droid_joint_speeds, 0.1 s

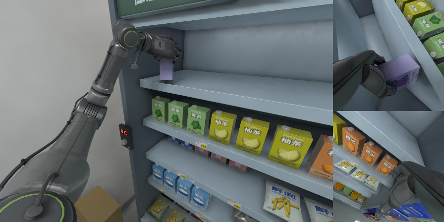R joints 50 71 115 -105 110 -142, 571 -450 1436, 0 0 -100, 100 0 0, 114, tips 18 -13 147, 25 124 148, 5 125 149, -15 125 145, -33 123 122. L joints 63 65 104 59 -84 -54, 713 469 1630, 82 46 -35, -49 87 0, 52, tips 18 -20 148, 25 -90 149, 5 -90 149, -14 -90 145, -33 -89 130. Torso joints 918. Camera 134 55 1681, 74 54 -41, 59 -81 0

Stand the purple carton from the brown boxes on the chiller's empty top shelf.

[0.00, 0.00, 0.00, 0.00, 0.00, 0.00, 0.00, 0.000, 0.000, 0.000, 0.000, 0.000, 0.000, 0.000, 0.000, 0.000, 0.000, 0.000, 0.000, 0.000, 0.000, 0.000, 0.09, -0.34, -0.44, -0.29, 0.13, -0.37, 0.67, 0.000, 0.000, 0.000, 0.000, 0.000, 0.000, 0.000, 0.000, 0.000, 0.000, 0.000, 0.000, 0.000, 0.000, 0.000, 0.000]
